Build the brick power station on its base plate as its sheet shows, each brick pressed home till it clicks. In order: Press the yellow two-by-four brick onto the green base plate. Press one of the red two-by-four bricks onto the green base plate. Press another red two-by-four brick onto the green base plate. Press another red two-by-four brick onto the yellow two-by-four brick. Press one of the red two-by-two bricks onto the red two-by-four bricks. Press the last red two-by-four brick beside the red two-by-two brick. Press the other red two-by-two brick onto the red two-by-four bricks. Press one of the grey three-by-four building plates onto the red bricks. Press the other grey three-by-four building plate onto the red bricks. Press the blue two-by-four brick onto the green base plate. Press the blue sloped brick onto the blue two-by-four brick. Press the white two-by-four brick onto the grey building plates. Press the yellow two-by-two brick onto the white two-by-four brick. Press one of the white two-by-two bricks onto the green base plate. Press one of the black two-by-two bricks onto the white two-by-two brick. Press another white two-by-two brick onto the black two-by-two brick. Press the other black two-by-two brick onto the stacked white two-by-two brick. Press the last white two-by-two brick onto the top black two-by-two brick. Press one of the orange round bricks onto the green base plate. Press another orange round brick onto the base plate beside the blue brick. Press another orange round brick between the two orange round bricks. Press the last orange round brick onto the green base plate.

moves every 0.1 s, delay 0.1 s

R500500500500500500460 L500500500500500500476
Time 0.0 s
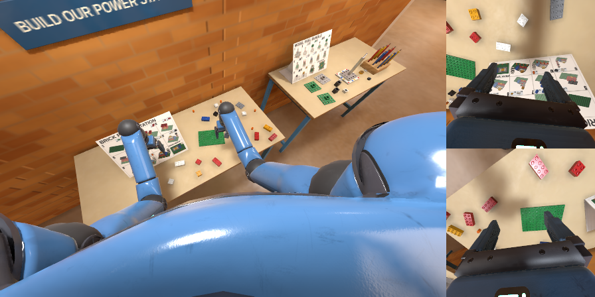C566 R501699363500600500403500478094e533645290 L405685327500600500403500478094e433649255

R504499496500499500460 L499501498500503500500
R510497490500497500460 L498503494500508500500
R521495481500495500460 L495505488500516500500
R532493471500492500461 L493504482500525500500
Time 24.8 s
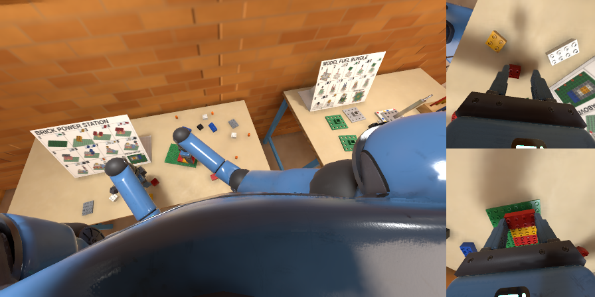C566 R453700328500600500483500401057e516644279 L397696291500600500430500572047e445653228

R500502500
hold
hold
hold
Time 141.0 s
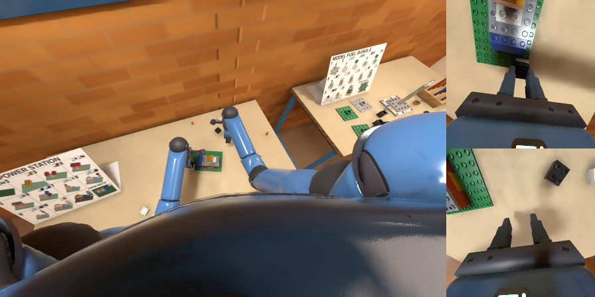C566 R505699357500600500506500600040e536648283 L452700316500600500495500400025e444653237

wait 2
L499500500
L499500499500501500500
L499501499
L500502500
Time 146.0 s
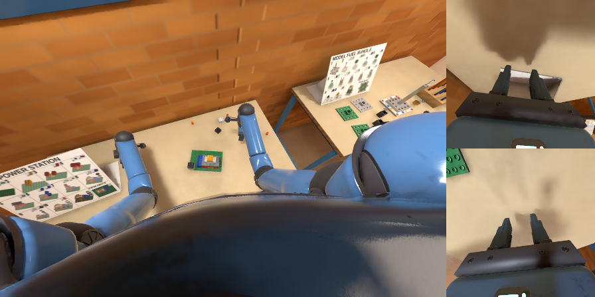C566 R524699361500600500506500600040e542648284 L356703318455587480540500409041e424646262

L463507484
L465507485
L472505488
L482503492
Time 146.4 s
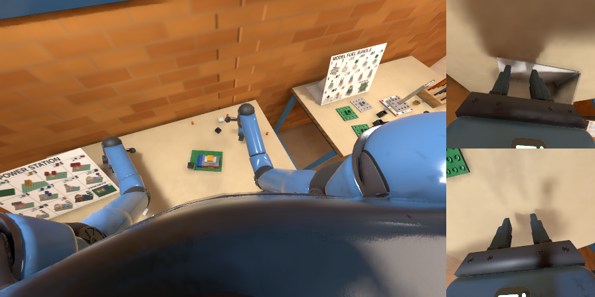C566 R525699361500600500506500600040e542648284 L340707311455587480540500409041e417644262

L491502496
L496501499
L499501499
hold
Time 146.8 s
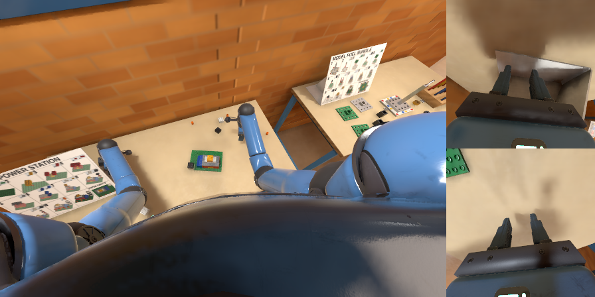C566 R524699361500600500506500600040e542648283 L338707310455587480540500409041e416643262

hold
L500500500
hold
L500500500
L500503500
L500507500
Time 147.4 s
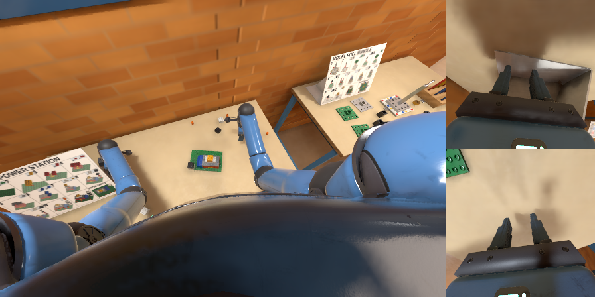C566 R525699361500600500506500600040e542648284 L338708310455587480540500409041e416643262

L500508500
L500507500
L500504500
L501505500
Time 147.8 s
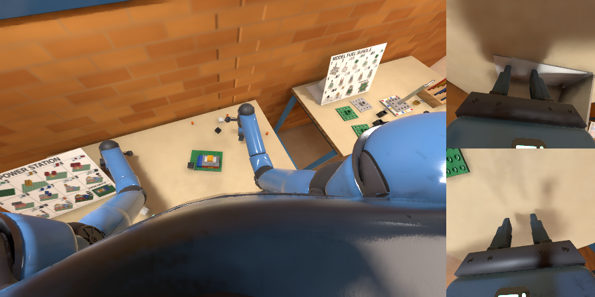C566 R524699361500600500506500600040e541648284 L337710310454587480540500409041e415643263

L505505502
L512505504500501500500
L522505507
L530505510
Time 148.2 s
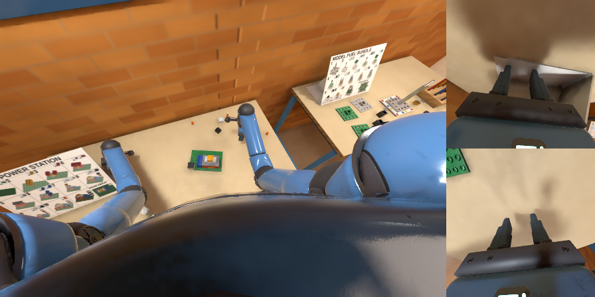C566 R525699361500600500506500600040e542648284 L340710311453586480539500408041e418644262

L533505512
L533505512501501499500
L533505512
L532505512
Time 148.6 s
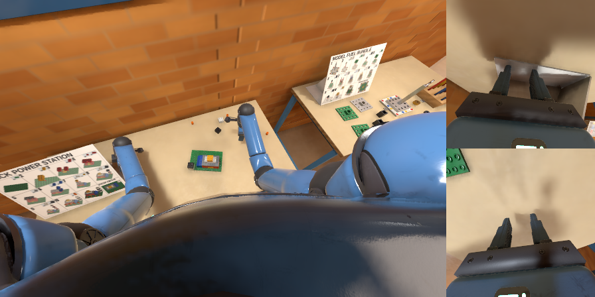C566 R524699361500600500506500600040e541648284 L352710316453586481539500408041e422645262

L532505512500500499500
L533505512500501499500
L533505512
L533505511
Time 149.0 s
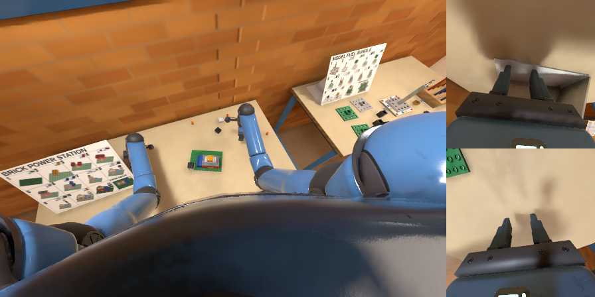C566 R524699362500600500506500600040e542648284 L365710322453586481538500407041e427646262

L533505512
L532505512501501498500
L532505512
L532505511
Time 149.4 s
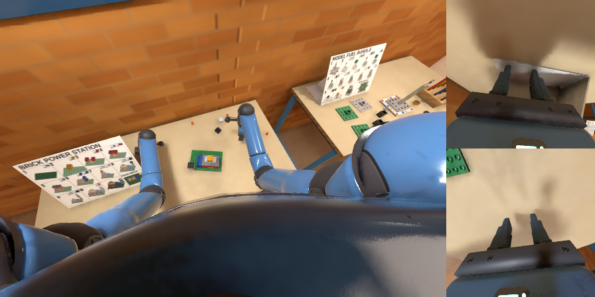C566 R524699362500600500506500600040e541648284 L380710328453586482536500407041e433646264

L533505512500500499500
L533505512500501499500
L533505512
L532505512
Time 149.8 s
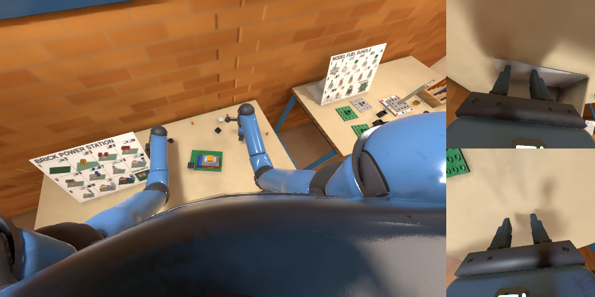C566 R524699362500600500506500600040e541648284 L392710333452586482536500407041e436646266

L532505512
L532505512500501499500
L528505510
L522505507
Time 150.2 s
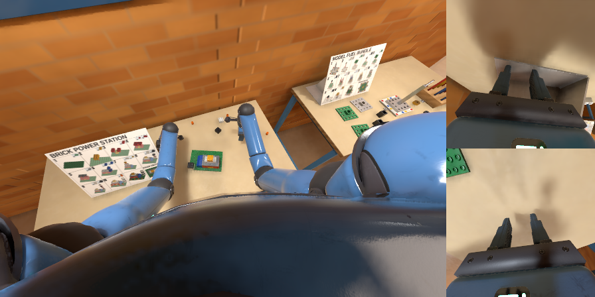C566 R524699362500600500506500600040e542648284 L405710338452586482535500406041e440644271

L515505505
L509505503
hold
L502504500
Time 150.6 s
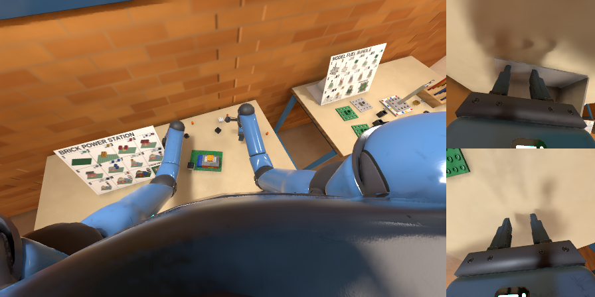C566 R524699362500600500506500600040e541648284 L411710341452586482535500406041e442643273

L502500500
L502497499
L499492499
L497489499501500499500
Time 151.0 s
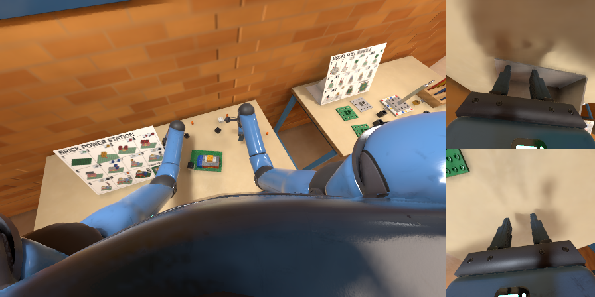C566 R525699361500600500506500600040e542648283 L412710340453586482535500406041e442643272

L501492500501500497500
L508496502502500495500
L518496507504500490500
L529495510506500484500
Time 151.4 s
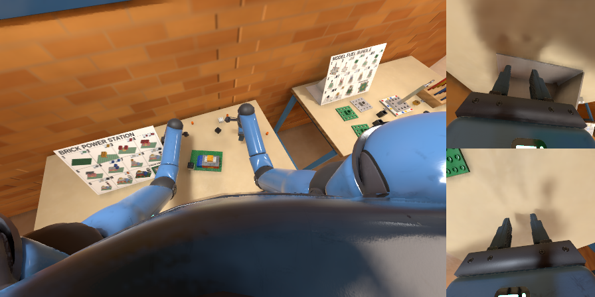C566 R525699361500600500506500600040e542648284 L414706341458590485535500406041e442644271

L539492514508500477500
L545490516509500473500
L538491513508500478500
L525494508505500486500
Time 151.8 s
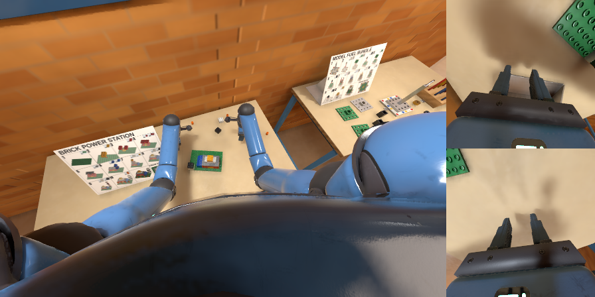C566 R524699361500600500506500600040e542648283 L429703346487599495534500406041e441644269

L512497504502500493500
L504499502501500497500
hold
hold
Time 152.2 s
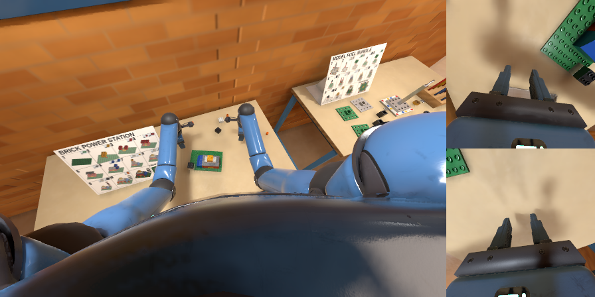C566 R524699361500600500506500600040e542648283 L436701349500600500534500406041e441645269

R508499503500500500506 L499492499500500500506
R519498508 L499482498500501500500
R533496514500501500500 L500473493500505500500
R544494518500502500500 L500467484500510500500
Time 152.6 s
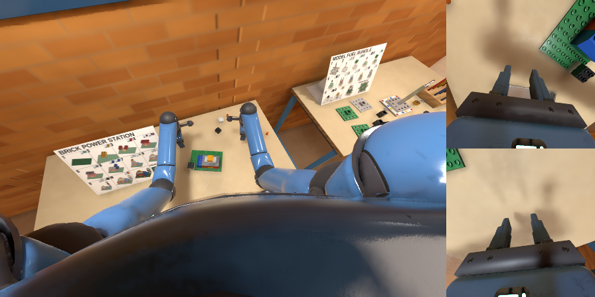C566 R529699363500600500506500600047e543648285 L436698349500600500534500406041e441645269

R549495520500503500500 L499469470500519500500
R550497521 L498476457499527500500
R549499520500502500500 L498491452499530500500
R549501520500503499500 L498505452499530500500
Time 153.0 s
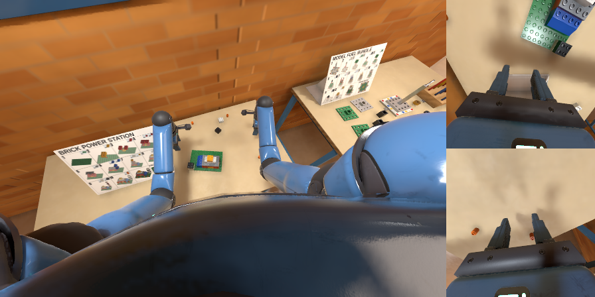C566 R552697373499600500509500600046e550644295 L435684334500600501501501400047e441650255

R549505521 L498510452499530500500
R548507520501502500500 L498510452500530500500
R541507517501502500500 L498515452500530500500
R532506513 L498521454499529501500
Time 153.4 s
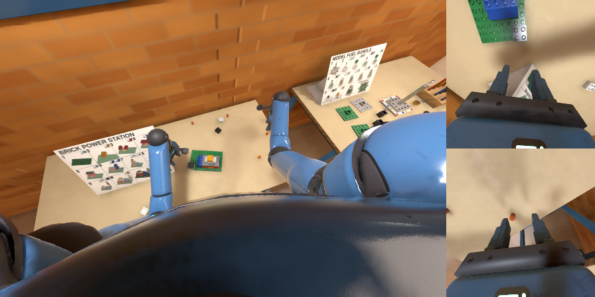C566 R571699381499600500512500599046e557639302 L435688315500600501462501408047e442653239

R521505509500501499500 L498525460499525501500
R511503505 L498526469500519500500
R504501502 L498521480500513500500
L499514489500507500500
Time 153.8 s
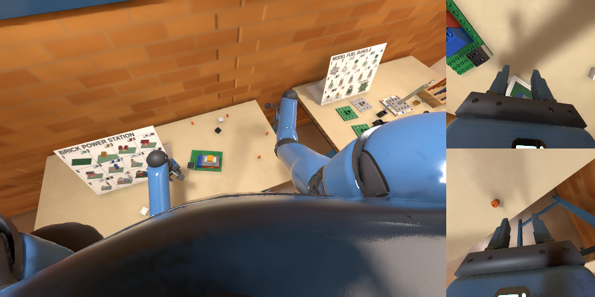C566 R581701386500600500514500599046e562634309 L434699297500600500428500430047e445652218

L500506495500503500500
hold
hold
R500500500 B500500501
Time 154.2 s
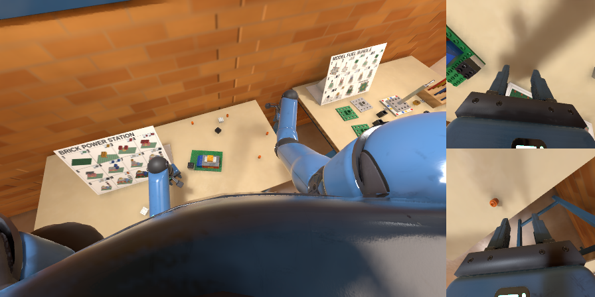C566 R581701386500600500514500599046e562634309 L434702295500600500425500434047e445652216

B500502508
B500505522
B501508538
B501510550
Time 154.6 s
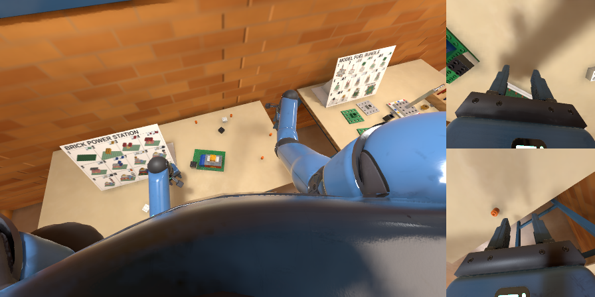C566 R581702386500600500514500599046e561634309 L433701295500600500425500434047e444652216

B500513560
B500514566
B500514568
B500513566
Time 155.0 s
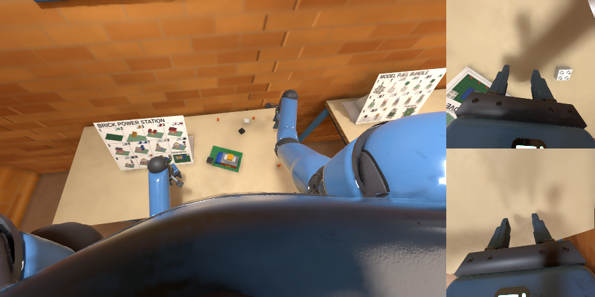C566 R581702386500600500514500599046e565634307 L434702295500600500425500434047e446652217

B500513560
B501511551
B501508538
B500504523
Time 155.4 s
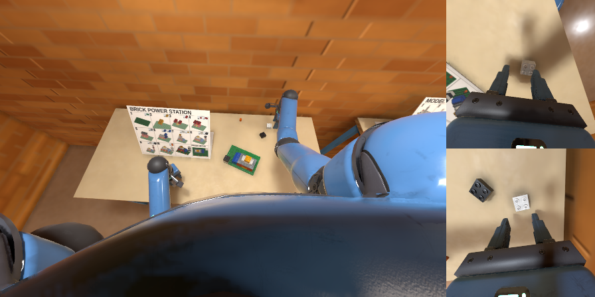C566 R581701386500600500514500599046e564634308 L434702295500600500425501434047e446652217

hold
hold
hold
hold
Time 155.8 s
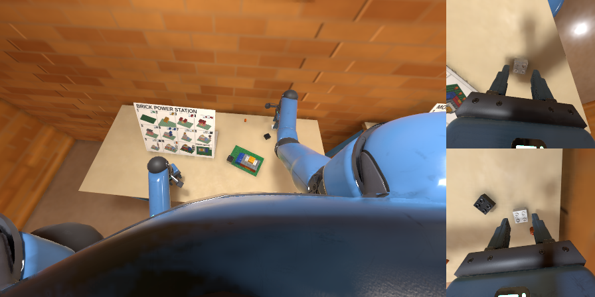C566 R581702386500600500514500599046e561634309 L433701295500600500425500434047e445652216

hold
hold
hold
hold
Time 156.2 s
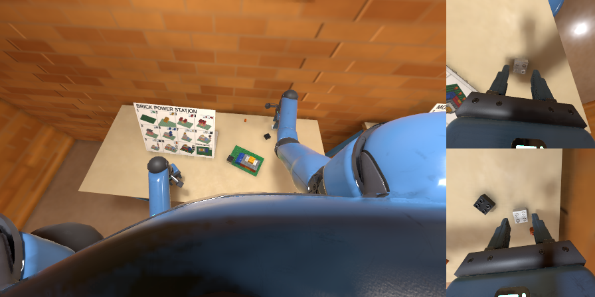C566 R581701386500600500514500599046e562634309 L434702295500600500425500434047e445652216

R501513499500501500500
R501524499
R501521499
R500512500
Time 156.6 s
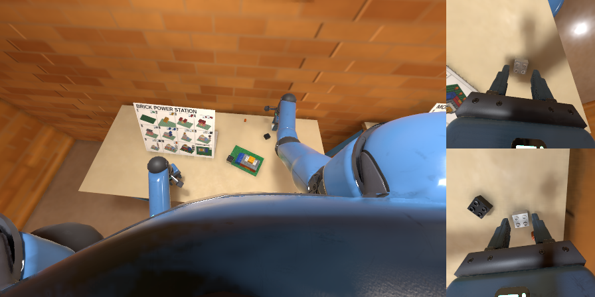C566 R581709385500600499515501599046e562633310 L434701295500600500425500434047e445652216

R500507500
R500503500501500500460
R500501500501500500460
R500500500500500500460
